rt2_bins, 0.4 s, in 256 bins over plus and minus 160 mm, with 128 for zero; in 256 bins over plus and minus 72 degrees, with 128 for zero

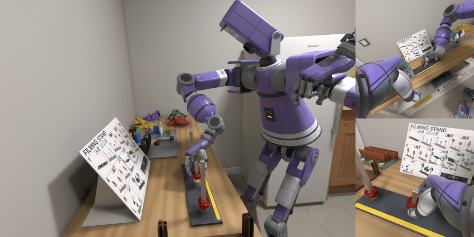R 493 24 868, 19 40 -90, 91 -41 1, 20, tips 15 22 124, 16 70 125, 6 45 63, -10 43 56. L 259 294 1163, -13 -22 -97, -86 50 0, 29, tips 15 -16 124, 15 -78 125, 7 -43 74, -10 -40 66. Base. Camera 858 626 1283, -43 -87 -25, -89 46 -6

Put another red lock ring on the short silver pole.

0 129 128 123 130 130 127 241 128 128 128 128 128 128 128 128 128 128 128 128 128 128 128 128 128 128 177 128 128 128 128 128 128 128 128 128 128 128 128 128 128 128
